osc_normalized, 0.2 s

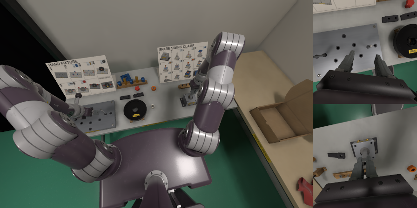R 419 -380 148, 0 1 -100, 0 100 1, 13. L 397 337 165, 36 -14 -92, -35 -94 0, 60. Base. Camera 5 -14 882, 45 -9 -89, -20 -98 0

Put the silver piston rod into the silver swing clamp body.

[0.000, 0.000, -0.029, 0.000, 0.000, 0.000, 0.99, 0.000, 0.000, 0.000, 0.000, 0.000, 0.000, -0.28, 0.000, 0.000, 0.000]
